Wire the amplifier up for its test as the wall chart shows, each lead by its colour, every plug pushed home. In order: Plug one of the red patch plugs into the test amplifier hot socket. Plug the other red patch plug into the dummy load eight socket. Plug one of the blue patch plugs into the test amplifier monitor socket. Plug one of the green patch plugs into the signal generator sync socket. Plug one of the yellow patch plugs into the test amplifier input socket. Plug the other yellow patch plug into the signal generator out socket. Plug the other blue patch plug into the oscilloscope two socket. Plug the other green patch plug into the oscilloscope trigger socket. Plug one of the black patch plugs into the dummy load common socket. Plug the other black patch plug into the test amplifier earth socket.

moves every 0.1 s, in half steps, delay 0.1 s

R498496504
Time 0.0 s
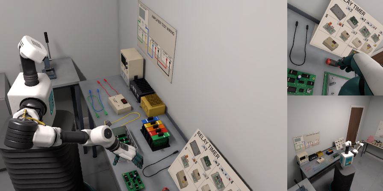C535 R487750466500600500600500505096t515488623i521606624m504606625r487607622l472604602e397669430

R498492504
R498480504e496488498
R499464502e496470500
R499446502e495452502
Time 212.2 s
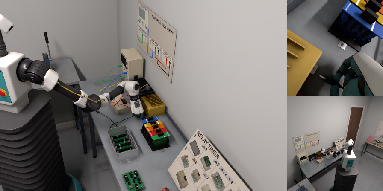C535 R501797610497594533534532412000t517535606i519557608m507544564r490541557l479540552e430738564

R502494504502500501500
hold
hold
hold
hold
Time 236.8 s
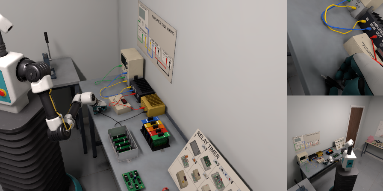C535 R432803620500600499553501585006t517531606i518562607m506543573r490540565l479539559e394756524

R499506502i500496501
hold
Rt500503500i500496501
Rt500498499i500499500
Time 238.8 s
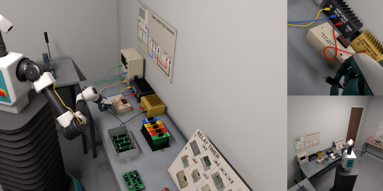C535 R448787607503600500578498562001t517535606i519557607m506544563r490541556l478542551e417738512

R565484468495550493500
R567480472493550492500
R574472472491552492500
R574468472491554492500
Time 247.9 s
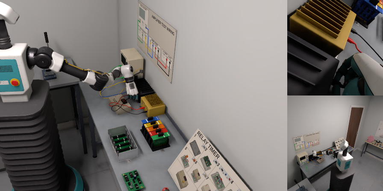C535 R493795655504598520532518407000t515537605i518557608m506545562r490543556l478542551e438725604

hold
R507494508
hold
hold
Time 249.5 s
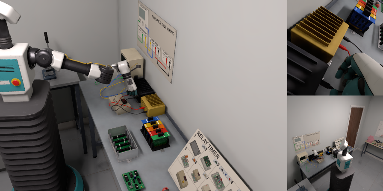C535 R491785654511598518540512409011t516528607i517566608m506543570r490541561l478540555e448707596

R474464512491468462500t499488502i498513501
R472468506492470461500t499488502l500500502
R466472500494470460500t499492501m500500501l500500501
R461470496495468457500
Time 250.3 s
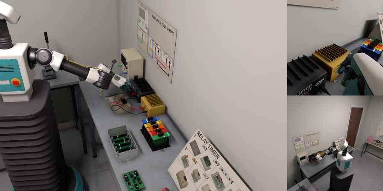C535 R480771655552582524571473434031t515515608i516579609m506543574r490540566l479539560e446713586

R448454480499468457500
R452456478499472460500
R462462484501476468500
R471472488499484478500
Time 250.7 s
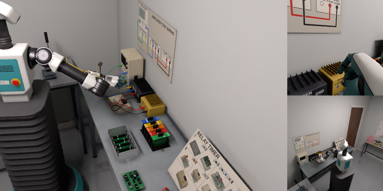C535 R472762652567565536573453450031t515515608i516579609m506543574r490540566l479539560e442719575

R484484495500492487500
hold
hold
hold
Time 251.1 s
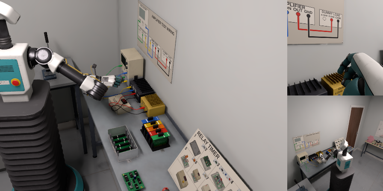C535 R468758650570558541571445456031t515515608i516579609m506543574r490540566l479539560e440720571

hold
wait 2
R497500504
R497500506
hold
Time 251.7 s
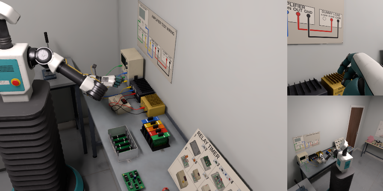C535 R468758650570558541571445456031t515515608i516579609m506543574r490540566l479539560e440721571

R497498504
hold
hold
hold
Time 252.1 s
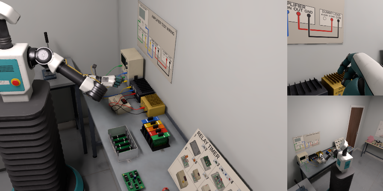C535 R468758650570558541571445456031t515515608i516579609m506543574r490540566l479539560e439722571

hold
hold
hold
hold
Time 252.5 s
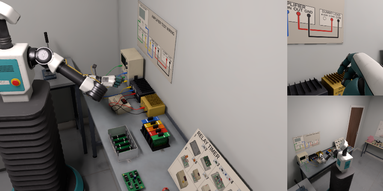C535 R468758650570558541571445456031t515515608i516579609m506543574r490540566l479539560e439722571

hold
hold
hold
hold
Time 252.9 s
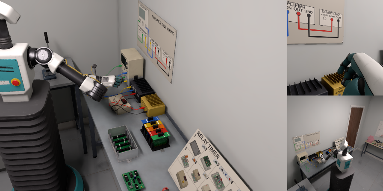C535 R468758650570558541571445456031t515515608i516579609m506543574r490540566l479539560e439722571

done
